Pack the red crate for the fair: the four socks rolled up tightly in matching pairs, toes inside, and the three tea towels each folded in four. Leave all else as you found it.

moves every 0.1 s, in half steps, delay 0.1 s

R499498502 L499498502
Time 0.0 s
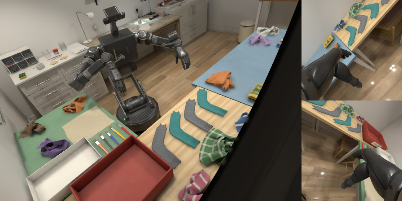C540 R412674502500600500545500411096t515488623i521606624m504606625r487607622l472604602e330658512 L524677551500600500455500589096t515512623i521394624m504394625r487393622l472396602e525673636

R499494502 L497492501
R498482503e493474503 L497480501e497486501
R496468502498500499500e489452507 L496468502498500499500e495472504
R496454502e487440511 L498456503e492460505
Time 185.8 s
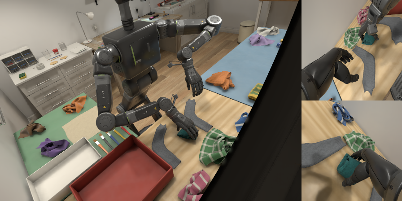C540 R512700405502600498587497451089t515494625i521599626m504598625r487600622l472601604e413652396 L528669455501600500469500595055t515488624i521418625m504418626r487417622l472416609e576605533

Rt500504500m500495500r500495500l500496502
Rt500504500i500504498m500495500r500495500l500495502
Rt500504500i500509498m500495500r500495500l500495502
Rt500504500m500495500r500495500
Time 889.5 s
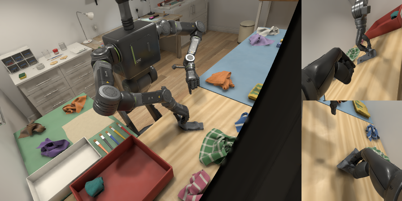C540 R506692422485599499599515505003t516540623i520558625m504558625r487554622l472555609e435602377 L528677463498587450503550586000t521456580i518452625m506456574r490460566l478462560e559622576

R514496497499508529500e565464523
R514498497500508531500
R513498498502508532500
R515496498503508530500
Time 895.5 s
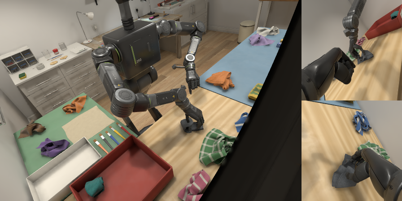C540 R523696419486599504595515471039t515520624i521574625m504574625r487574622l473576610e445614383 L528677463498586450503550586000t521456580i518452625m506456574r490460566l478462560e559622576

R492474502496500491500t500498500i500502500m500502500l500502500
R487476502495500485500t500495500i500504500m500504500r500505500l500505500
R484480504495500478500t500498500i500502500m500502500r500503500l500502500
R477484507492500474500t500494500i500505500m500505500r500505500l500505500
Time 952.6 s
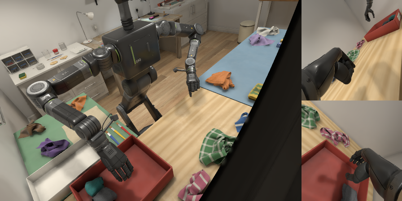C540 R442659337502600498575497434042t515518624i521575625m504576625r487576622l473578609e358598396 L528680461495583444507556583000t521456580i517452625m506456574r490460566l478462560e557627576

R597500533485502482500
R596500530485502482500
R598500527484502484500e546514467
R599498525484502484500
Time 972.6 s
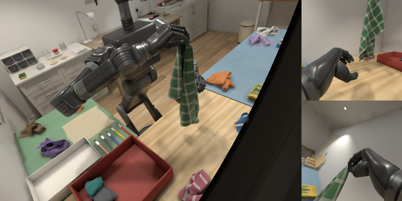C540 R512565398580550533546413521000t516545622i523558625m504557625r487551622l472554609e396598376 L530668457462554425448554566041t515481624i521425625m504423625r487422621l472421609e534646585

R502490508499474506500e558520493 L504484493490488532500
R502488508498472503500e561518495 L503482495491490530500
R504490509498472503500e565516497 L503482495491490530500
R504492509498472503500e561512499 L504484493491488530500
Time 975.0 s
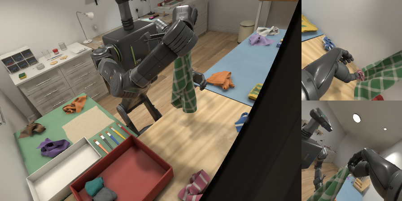C540 R513558412516564575513423563000t516546622i523558625m504557625r487551622l472554609e453595385 L533654451465499406406500535044t515483624i521424625m504423625r487422621l472421609e512661580

R497498501
hold
R496496500
hold
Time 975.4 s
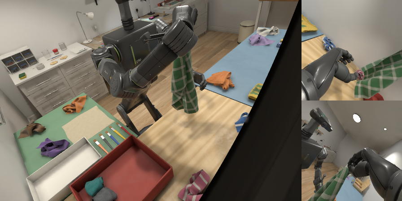C540 R513558412516564575513424563000t516546622i523558625m504557625r487551622l472554609e453595384 L533654451465499406406500535044t515483624i521424625m504423625r487422621l472421609e512661580

hold
hold
hold
hold
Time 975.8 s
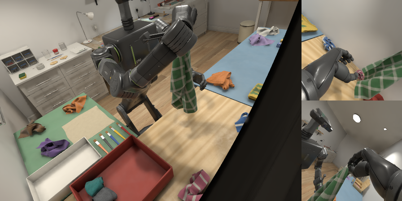C540 R513558412516564575513423563000t516546622i523558625m504557625r487551622l472554609e453595384 L533654451465499406406500535044t515483624i521424625m504423625r487422621l472421609e512661580

hold
hold
hold
hold
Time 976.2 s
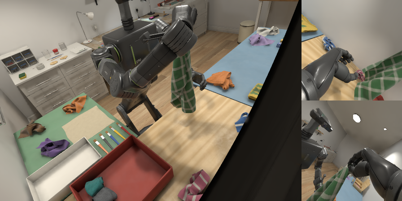C540 R513558412516564575513423563000t516546622i523558625m504557625r487551622l472554609e453595384 L533654451465499406406500535044t515483624i521424625m504423625r487422621l472421609e512661580

hold
hold
hold
hold
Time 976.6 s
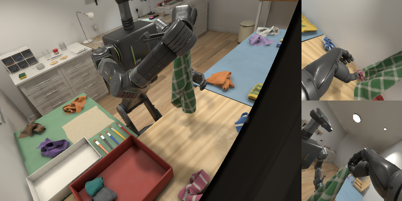C540 R513558412516564575513423563000t516546622i523558625m504557625r487551622l472554609e453595384 L533654451465499406406500535044t515483624i521424625m504423625r487422621l472421609e512661580

hold
hold
hold
hold
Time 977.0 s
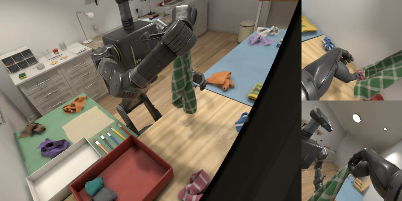C540 R513558412516564575513423563000t516546622i523558625m504557625r487551622l472554609e453595384 L533654451465499406406500535044t515483624i521424625m504423625r487422621l472421609e512661580

hold
hold
hold
hold
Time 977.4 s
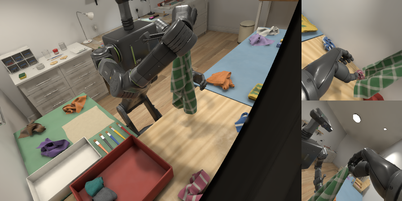C540 R513558412516564575513423563000t516546622i523558625m504557625r487551622l472554609e453595384 L533654451465499406406500535044t515483624i521424625m504423625r487422621l472421609e512661580

hold
hold
hold
hold
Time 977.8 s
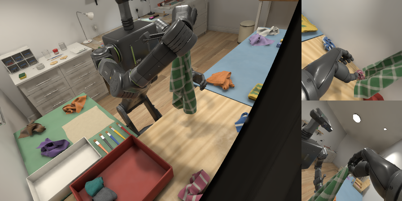C540 R513558412516564575513423563000t516546622i523558625m504557625r487551622l472554609e453595384 L533654451465499406406500535044t515483624i521424625m504423625r487422621l472421609e512661580

hold
hold
hold
hold
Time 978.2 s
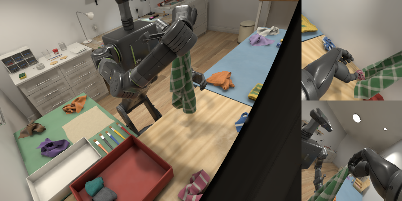C540 R513558412516564575513423563000t516546622i523558625m504557625r487551622l472554609e453595384 L533654451465499406406500535044t515483624i521424625m504423625r487422621l472421609e512661580

hold
hold
hold
hold
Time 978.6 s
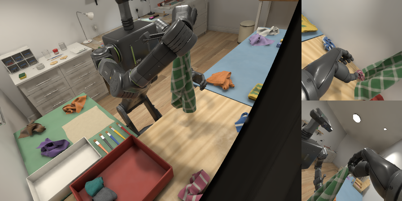C540 R513558412516564575513423563000t516546622i523558625m504557625r487551622l472554609e453595384 L533654451465499406406500535044t515483624i521424625m504423625r487422621l472421609e512661580

hold
hold
hold
hold
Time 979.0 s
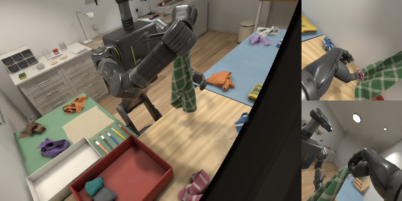C540 R513558412516564575513423563000t516546622i523558625m504557625r487551622l472554609e453595384 L533654451465499406406500535044t515483624i521424625m504423625r487422621l472421609e512661580

hold
hold
hold
hold
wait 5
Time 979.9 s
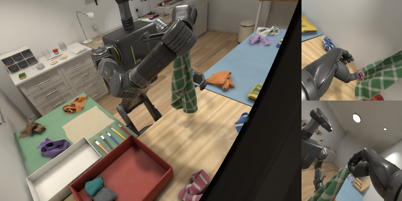C540 R513558412516564575513423563000t516546622i523558625m504557625r487551622l472554609e453595384 L533654451465499406406500535044t515483624i521424625m504423625r487422621l472421609e512661580

hold
hold
hold
hold
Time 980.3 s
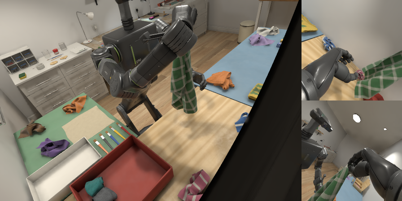C540 R513558412516564575513423563000t516546622i523558625m504557625r487551622l472554609e453595384 L533654451465499406406500535044t515483624i521424625m504423625r487422621l472421609e512661580

hold
hold
hold
hold
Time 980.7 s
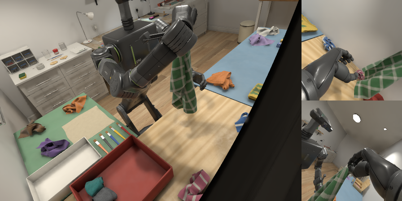C540 R513558412516564575513423563000t516546622i523558625m504557625r487551622l472554609e453595384 L533654451465499406406500535044t515483624i521424625m504423625r487422621l472421609e512661580

hold
hold
hold
hold
hold
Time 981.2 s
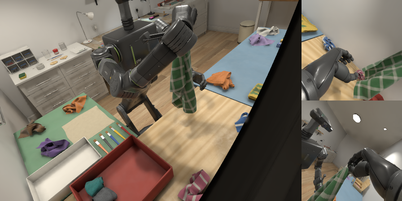C540 R513558412516564575513423563000t516546622i523558625m504557625r487551622l472554609e453595384 L533654451465499406406500535044t515483624i521424625m504423625r487422621l472421609e512661580

hold
hold
hold
hold
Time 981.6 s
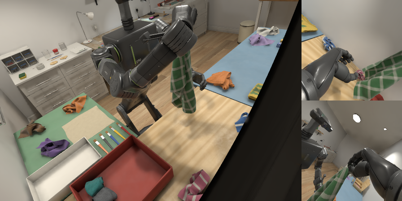C540 R513558412516564575513423563000t516546622i523558625m504557625r487551622l472554609e453595384 L533654451465499406406500535044t515483624i521424625m504423625r487422621l472421609e512661580

hold
hold
hold
hold
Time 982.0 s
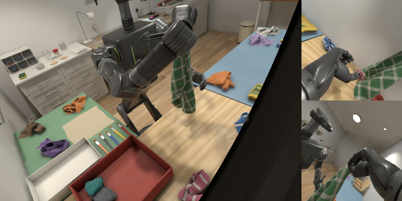C540 R513558412516564575513423563000t516546622i523558625m504557625r487551622l472554609e453595384 L533654451465499406406500535044t515483624i521424625m504423625r487422621l472421609e512661580

hold
hold
L496498491500498500500
L494498483
L493498473497496501500
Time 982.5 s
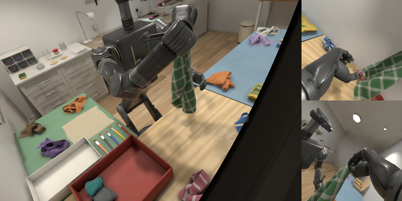C540 R513558412516564575513423563000t516546622i523558625m504557625r487551622l472554609e453595384 L533654450465499406406500535044t515483624i521424625m504423625r487422621l472421609e512661580

L492498467495496501500
L490498462496494502500
L488498458497494501500e489526456
L488498458497494501500
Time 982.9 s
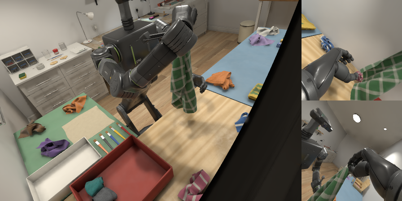C540 R513558412516564575513423563000t516546622i523558625m504557625r487551622l472554609e453595384 L532654444469497405405500531044t515483624i521424625m504423625r487422621l472421609e509667572

L487498460496494500500
L487498460495494501500
L487496460
L487496460499498502500
